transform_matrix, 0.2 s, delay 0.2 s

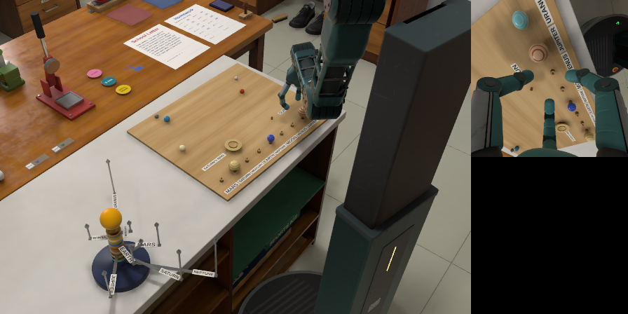R 423 -248 98, 0 1 -100, -66 75 1, 56, tips 0 -36 152, 31 18 153, -31 18 152. Base. Camera -528 790 1167, 56 -46 -69, -62 -78 2
matrix: -0.750 -0.662 -0.002 0.423 -0.662 0.750 0.011 -0.248 -0.006 0.009 -1.000 0.098; gripper: 0.056; thumb: 0.000 -0.036 0.152; index: 0.031 0.018 0.153; middle: -0.031 0.018 0.152
base: 0.000 0.000 0.000

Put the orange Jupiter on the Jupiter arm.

matrix: -0.784 -0.620 -0.001 0.426 -0.620 0.784 0.003 -0.289 -0.001 0.003 -1.000 0.083; index: 0.031 0.019 0.153; middle: -0.031 0.019 0.152
